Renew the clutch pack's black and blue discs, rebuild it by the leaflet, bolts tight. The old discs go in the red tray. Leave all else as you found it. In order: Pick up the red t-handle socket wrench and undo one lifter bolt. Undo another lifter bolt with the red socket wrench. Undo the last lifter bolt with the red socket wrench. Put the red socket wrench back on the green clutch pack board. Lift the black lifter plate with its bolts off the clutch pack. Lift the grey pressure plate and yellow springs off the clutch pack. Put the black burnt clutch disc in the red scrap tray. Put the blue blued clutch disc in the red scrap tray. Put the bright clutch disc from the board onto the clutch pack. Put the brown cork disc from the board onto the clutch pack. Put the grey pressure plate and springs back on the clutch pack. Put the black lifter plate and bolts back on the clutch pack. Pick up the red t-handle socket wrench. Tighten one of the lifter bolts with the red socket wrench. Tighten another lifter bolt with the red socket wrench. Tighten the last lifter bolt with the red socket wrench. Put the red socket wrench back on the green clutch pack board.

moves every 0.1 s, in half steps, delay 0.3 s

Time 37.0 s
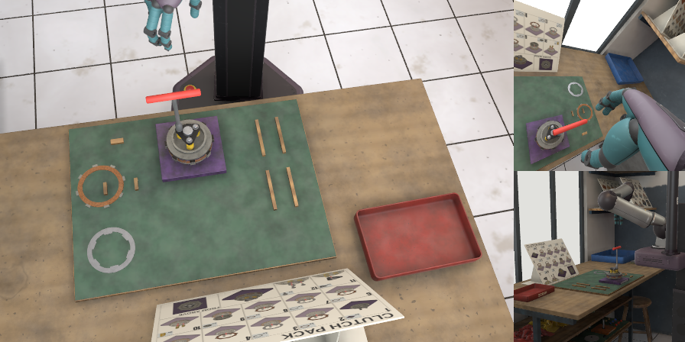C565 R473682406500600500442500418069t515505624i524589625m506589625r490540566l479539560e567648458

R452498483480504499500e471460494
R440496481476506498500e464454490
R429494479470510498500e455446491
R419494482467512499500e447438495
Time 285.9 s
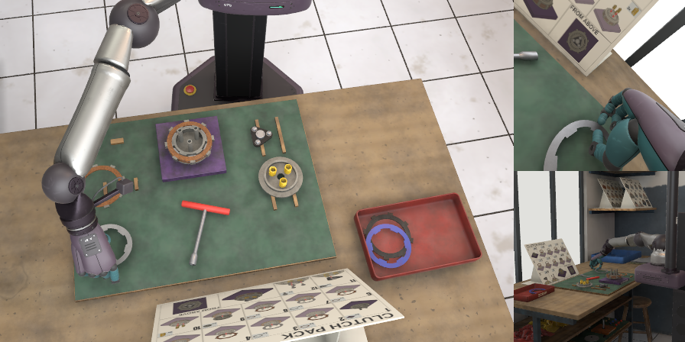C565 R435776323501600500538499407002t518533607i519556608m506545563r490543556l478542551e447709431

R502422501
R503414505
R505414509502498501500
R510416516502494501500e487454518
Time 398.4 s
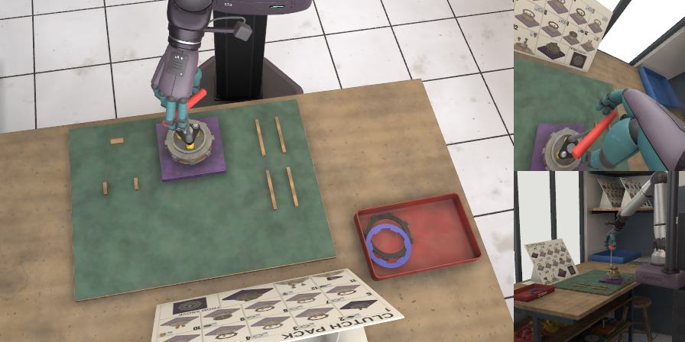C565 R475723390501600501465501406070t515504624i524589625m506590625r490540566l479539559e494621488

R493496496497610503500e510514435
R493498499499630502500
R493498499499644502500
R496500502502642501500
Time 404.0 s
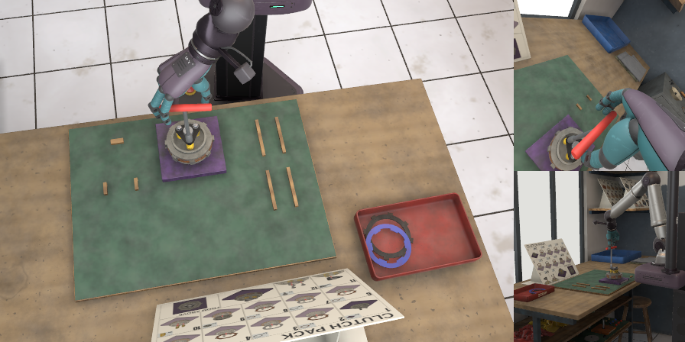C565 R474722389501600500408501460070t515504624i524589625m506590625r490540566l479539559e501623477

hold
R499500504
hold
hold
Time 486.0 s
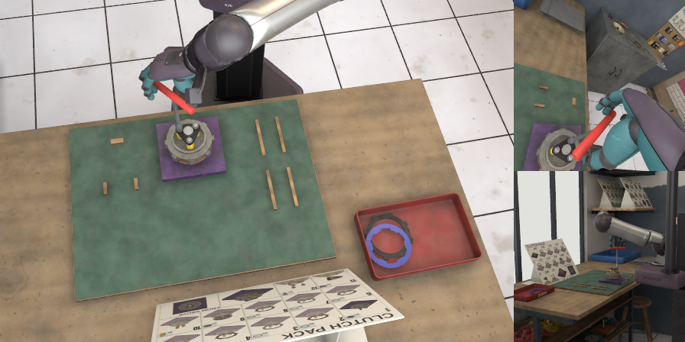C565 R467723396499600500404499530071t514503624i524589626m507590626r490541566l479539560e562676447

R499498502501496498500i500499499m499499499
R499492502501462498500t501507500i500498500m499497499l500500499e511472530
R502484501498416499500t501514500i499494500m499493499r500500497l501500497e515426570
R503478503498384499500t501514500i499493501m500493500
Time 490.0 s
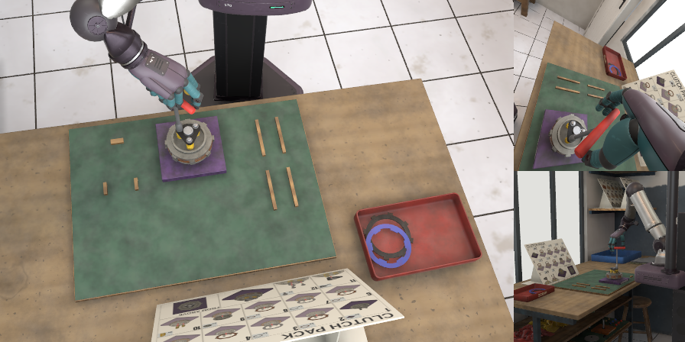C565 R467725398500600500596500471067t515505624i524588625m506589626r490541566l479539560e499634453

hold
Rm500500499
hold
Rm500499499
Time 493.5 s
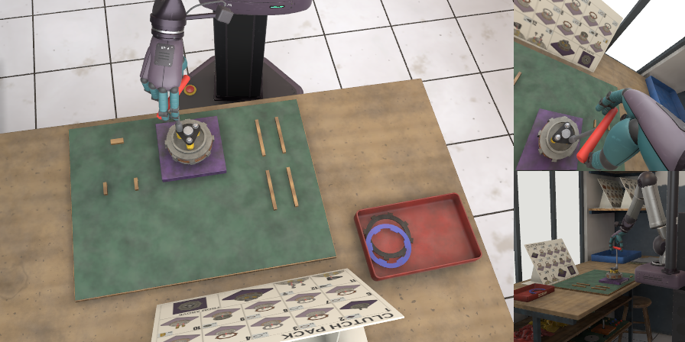C565 R468725396500600500483500402069t512504624i524588625m507589625r490541566l479539560e515623481

R497500500499524502500t514505500m496498500e546514486
R498500499499526502500t514506500
R498500499500526500500m495498500
R498500499500526500500t514506500
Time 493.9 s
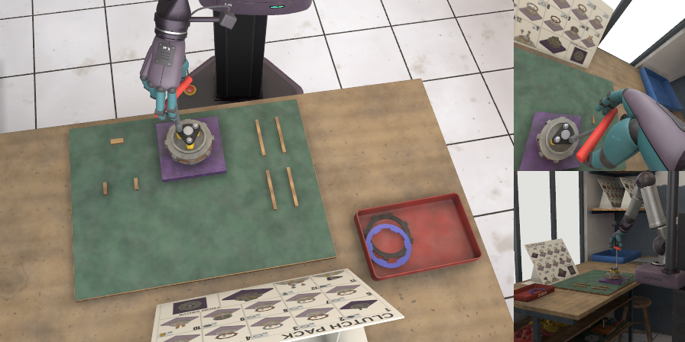C565 R468725396501600500473500404069t512504624i524588625m507589625r490541566l479539560e517624481

R497498500500526500500
R497498500500526500500
R497498500500526500500t515506500
R498498499500526500500
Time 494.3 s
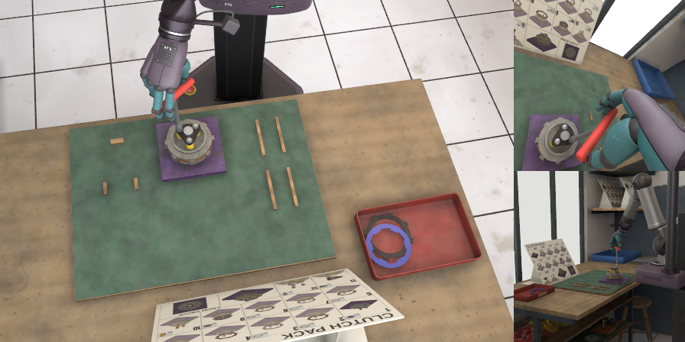C565 R468725396500600500463500407068t513505624i524588625m506589625r490541566l479539560e524626479

R496500499500526500500m496497500
R497498500500526500500t515506500
R499500502500500500500
Rt516506501
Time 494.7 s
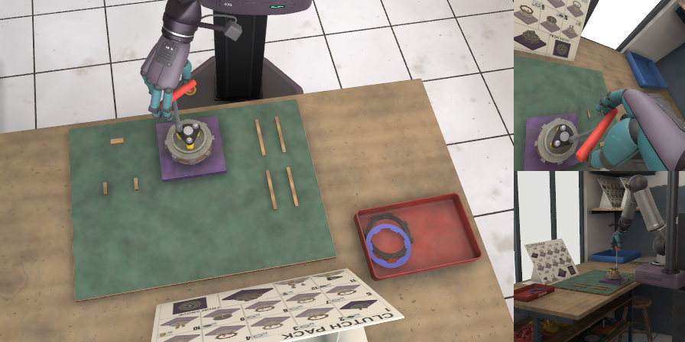C565 R468725396500600500452500412068t514505624i524588625m506589625r490541566l479539560e532629476

Rm497497500
Rt514506500
hold
Rt512507499m498498499
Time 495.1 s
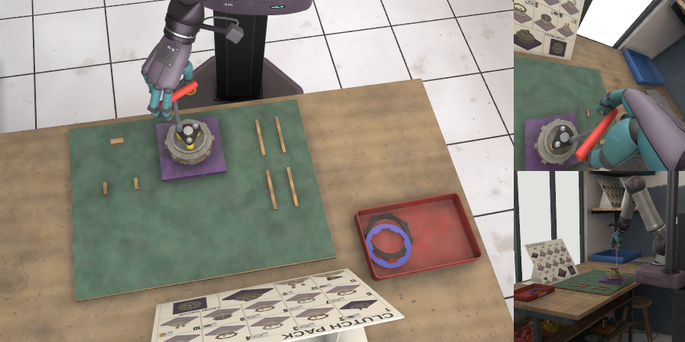C565 R468725396500600500452500412068t517505625i524588625m505588626r490541566l479539560e530628477

R499500502500488500500t511506500
R499502502501464498500t509506500i500499500m499497499
R499500502501440498500t500514500i500488500m501488500e395466522
R497496500500424500500t496512500
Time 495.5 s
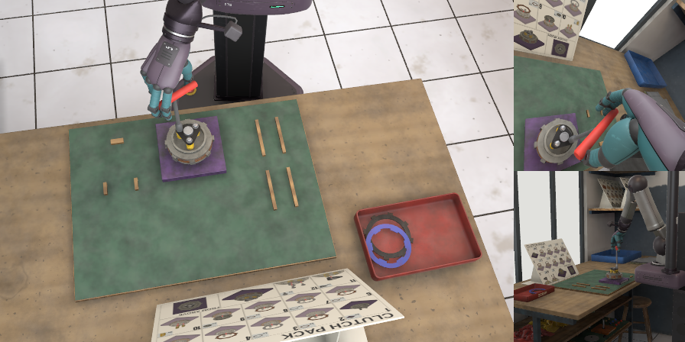C565 R468725396500600500453500412067t517505625i524588625m505588626r490541566l479539560e530628477

R498490499499416502500t493511500i500488500m502488501
R498488499497412500500t496493500i500488500m501488500
R498488499497412500500t498499500i500498500m500498500
R497490500498412499500t500508499i500497499m500498499r500500499l500501499e472516434
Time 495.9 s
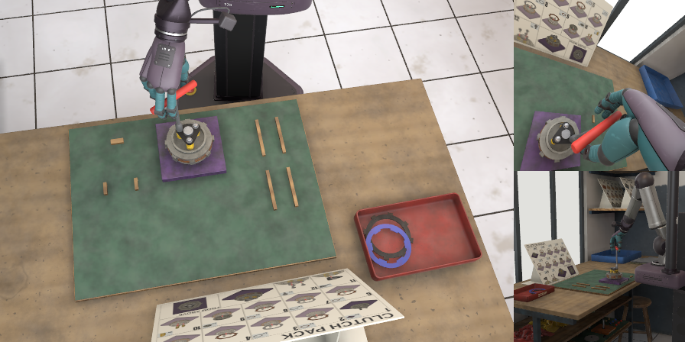C565 R468725396501600501484501401045t518517625i524577625m506577625r490541566l479539560e513623479

R497492500498414499500t500506500i500495500m500495500r500499500l500501500e475522427
R497492500500416497500t500508500i500495500m500495500
R497494500500434497500t500504500i500496500m500496500r500500501l500500501
R497496503500458497500t500505500i500495500m500495500
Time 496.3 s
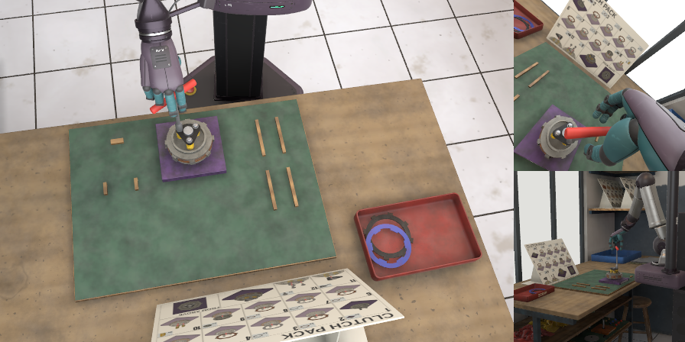C565 R468724396499600501533501406036t515520624i524571625m507571625r490541565l479539559e508625471

Rt500505500i500495500
Rt500505500i500495500m500495500
R500500503500500500500t500505500i500495500m500495500
R499500502t500505500i500495500m500495500
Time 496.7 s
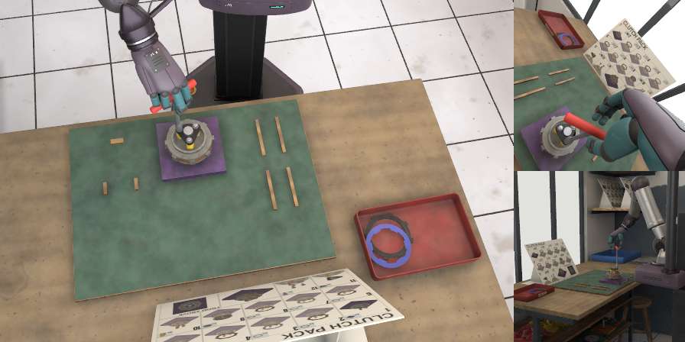C565 R468723395500600500564500423024t515525625i524564625m507564625r490540566l478539560e505628464

Rt500505500i500495500m500495500
Rt500506500i500494500m500495500
Rt500502500i500497500m500499500
Rt500509497i499497498m499497498r500500499l501500499
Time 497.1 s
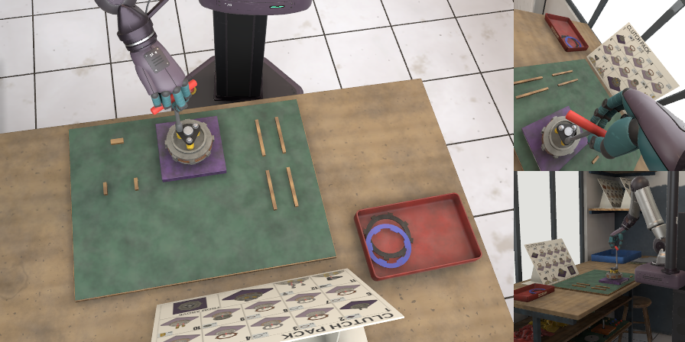C565 R468723396500600500564500424013t515530625i524559626m507559625r490540566l478539560e504628464

Rt501516494i498495497m499494496r500500497l501500497
Rt502520493i498492497m499492496
Rt502518494i498492497r500500497
Ri498491497m500491496r500500497l500500498
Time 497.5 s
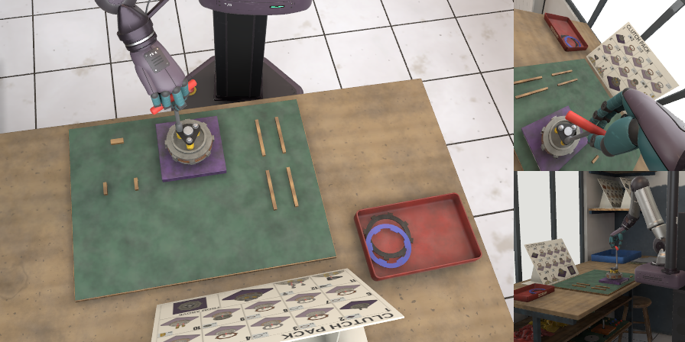C565 R468723396500600500564500423010t515532625i524556626m506557626r490540566l479539559e505628464

Rl500500498
Rr500500497l500500498
Rr500500497l501501498
hold
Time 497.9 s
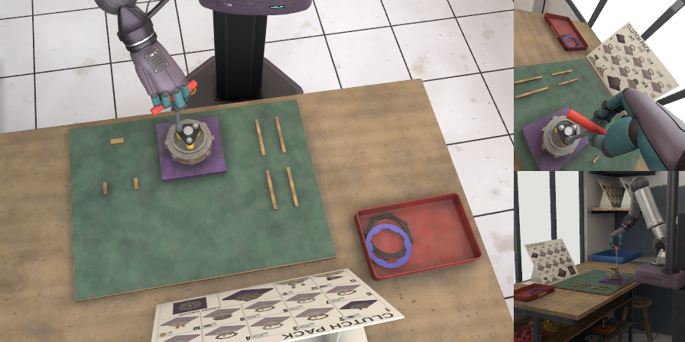C565 R468723396500600500564500423009t515533624i523556625m506557625r490540562l479539557e504628464

Rr500501497l500501498
hold
R499496502
R499490502r499501499l500501498
R499482502
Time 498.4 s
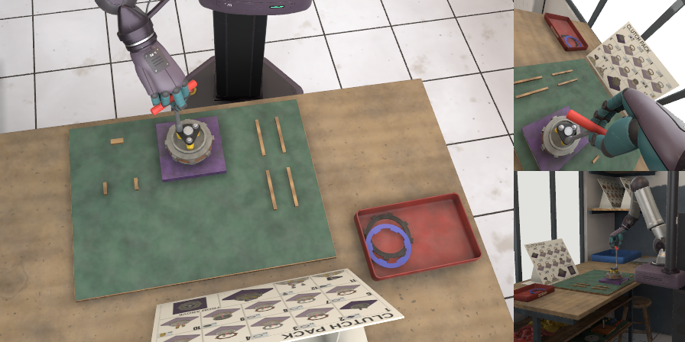C565 R468723396500600500564500423008t515533624i523556625m507557625r491540559l479541553e504628464

R500470503
R500466503r500501499
R500472503
R499482502
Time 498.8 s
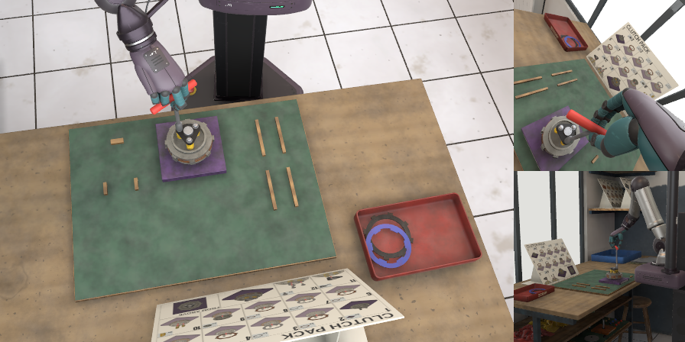C565 R468722395500600500564500423008t515533624i523556625m507557625r490542557l478542551e505627464

hold
hold
hold
R505498504500498500500
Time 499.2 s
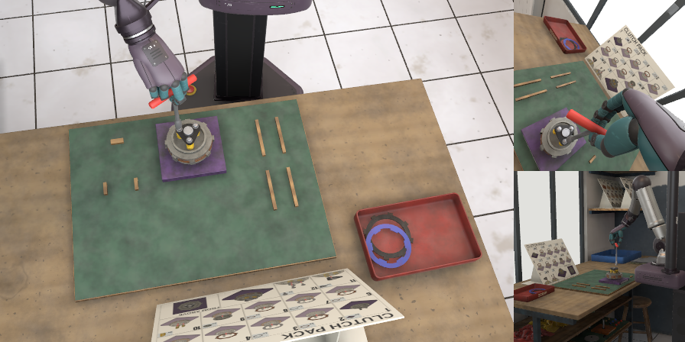C565 R468718396500600500564500423008t515533624i523556625m507557625r490542556l478542551e505626467

R520498507501492498500
R539498512501484498500
R548500514501482498500
R547502516501482498500
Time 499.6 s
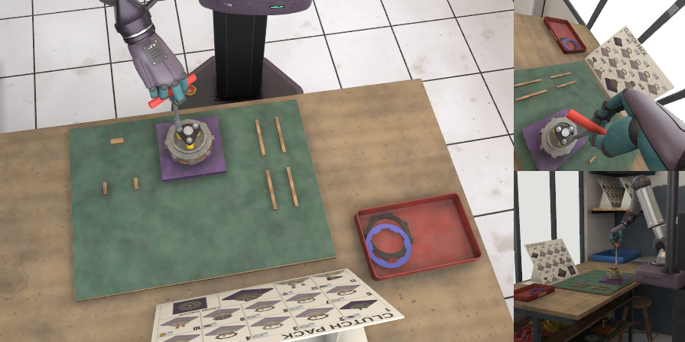C565 R468718396500600500565500424008t515533624i523556625m507557625r490542556l478542551e505626467

R532506511
R518510507
R506510502
R502506501501498498500
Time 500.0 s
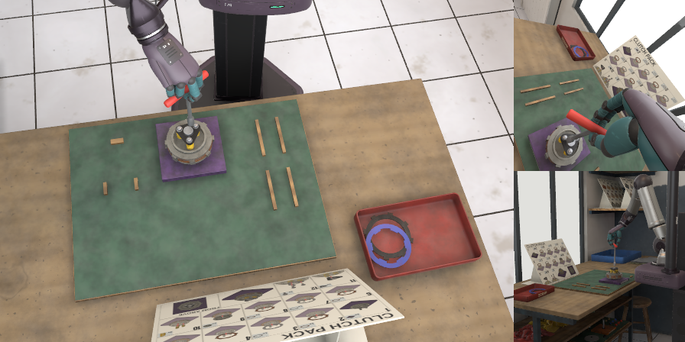C565 R475718397501600501572500430008t515533624i523556625m507557625r490542556l478542551e505625470

hold
hold
hold
R497498503
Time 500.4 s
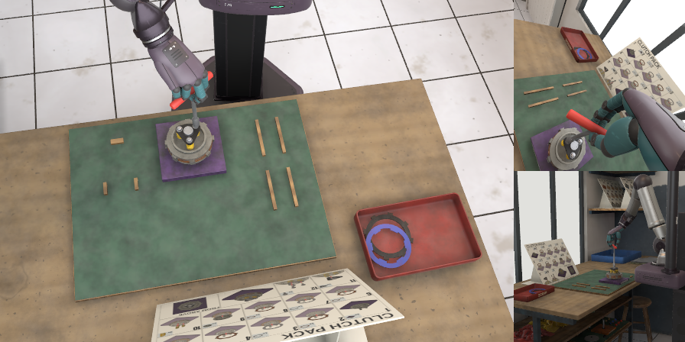C565 R477720398501600502573500432008t515533624i523556625m507557625r490542556l478542551e506625469

R495500503e507502495
hold
hold
hold
R500498503502500501500
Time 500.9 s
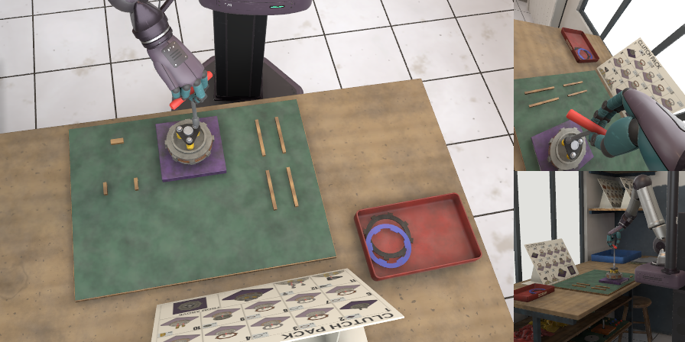C565 R476720398502600502573500432008t515533624i523556625m507557625r490542556l478542551e506626469

hold
hold
hold
hold
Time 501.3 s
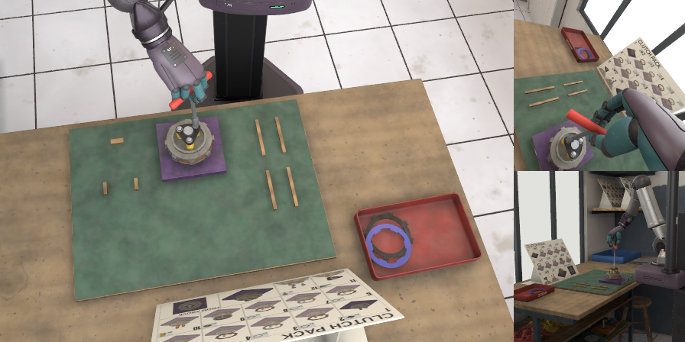C565 R476720398501600503573501432008t515533624i523556625m507557625r490542556l478542551e506626468

hold
R500498500
hold
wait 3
R499502504
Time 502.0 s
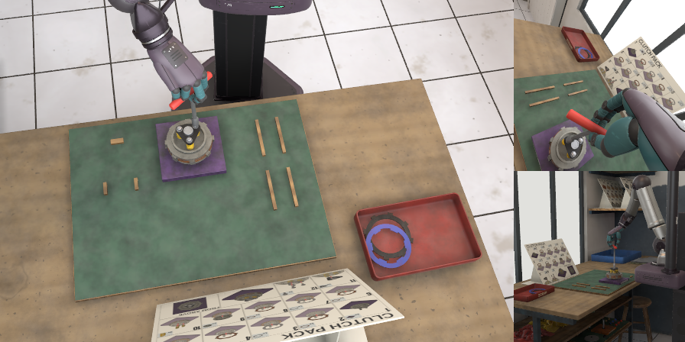C565 R476720398501600503573501432008t515533624i523556625m507557625r490542556l478542551e506626468

R499504504
R499508504
R499508502
hold
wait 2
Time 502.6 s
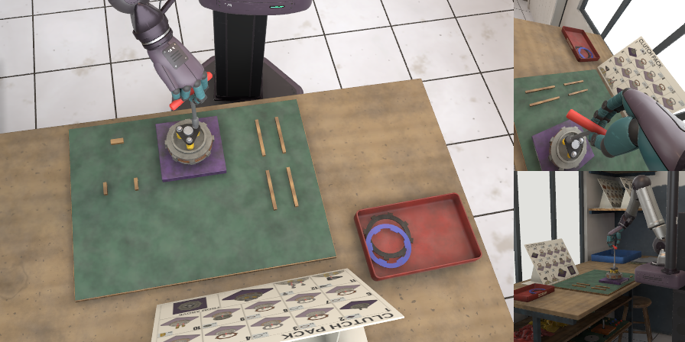C565 R476721398501600503573501432008t515533624i523556625m507557625r490542556l478542551e506626468

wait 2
R500500503
R500504503497500500500t501513496i500494497m499494497r500501500
R502504507t500504499i500498499m499498499r500501500
R503502513496500502500t500499500i500501500m500501500r500499500
R503500513496506502500t500497500i499503500m500503500r500499500
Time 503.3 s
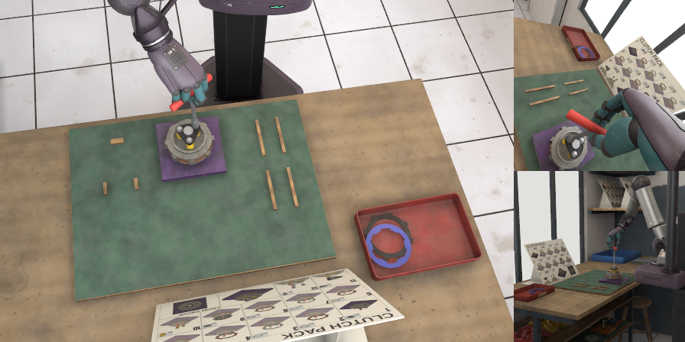C565 R476722398501600503573501432008t515533624i523556625m507557625r490542556l478542551e506626467

R502500510497514500500t500495500i500505500m501505500
R502498504497528500500t500483500i500519500m500518500r500499504l500498504
R502498501500542500500t500474500i500524501m500527500l500499503
R500496500500556500500t500480500i500524500m499523500r500499507l501498506
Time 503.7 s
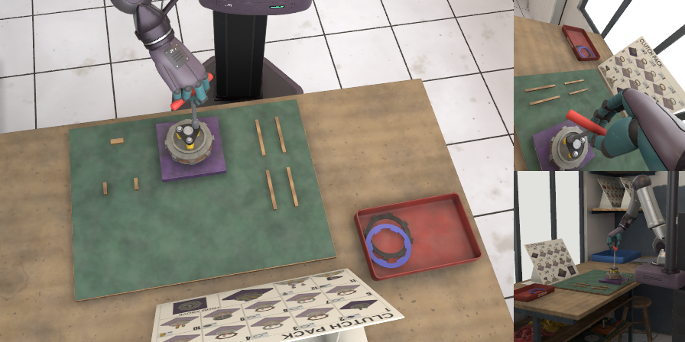C565 R477723399500600501573500431012t515531624i523558625m507558625r490542556l478542551e506626469

R500496500500566500500
R500496500500578500500r500500504l500500503
R500496500502586501500l500500502
R500496500500588503500r500500502l500500502e502488575
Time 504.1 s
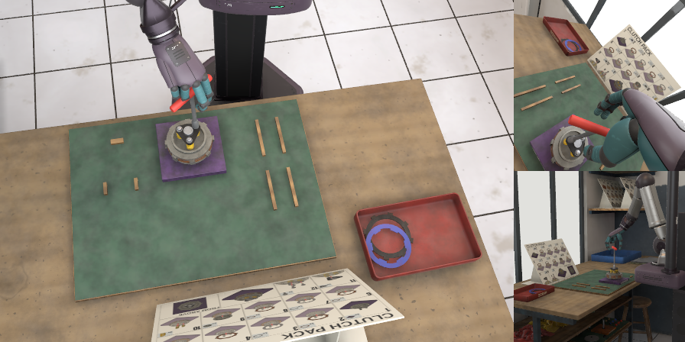C565 R477722399500600501557500418058t515509625i523581626m507583625r490541561l478540555e507624475

R500498500499584502500
R500498497499580502500
R500498497497578500500e555504512
R500498494499576502500
